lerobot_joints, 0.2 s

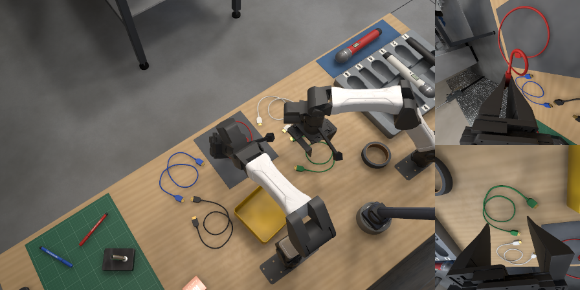R joints 51 38 59 89 91 51, 278 15 904, -4 -9 -100, -1 100 -8, 75. L joints 2 -6 114 29 90 65, 456 251 954, 67 -1 -74, -66 44 -61, 9. Camera 8 553 2045, 38 -21 -90, -56 -82 -4
{"right_j1.pos": 50.8, "right_j2.pos": 37.6, "right_j3.pos": 58.9, "right_j4.pos": 88.7, "right_j5.pos": 91.3, "right_j6.pos": 50.7, "right_grip.pos": 100, "left_j1.pos": 1.5, "left_j2.pos": -5.6, "left_j3.pos": 114.0, "left_j4.pos": 29.2, "left_j5.pos": 90.5, "left_j6.pos": 64.9, "left_grip.pos": 12}

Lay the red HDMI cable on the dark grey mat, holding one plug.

{"right_j1.pos": 50.8, "right_j2.pos": 37.6, "right_j3.pos": 58.9, "right_j4.pos": 88.7, "right_j5.pos": 91.3, "right_j6.pos": 50.7, "right_grip.pos": 100, "left_j1.pos": 1.4, "left_j2.pos": -1.8, "left_j3.pos": 116.2, "left_j4.pos": 28.8, "left_j5.pos": 90.9, "left_j6.pos": 75.3, "left_grip.pos": 0}
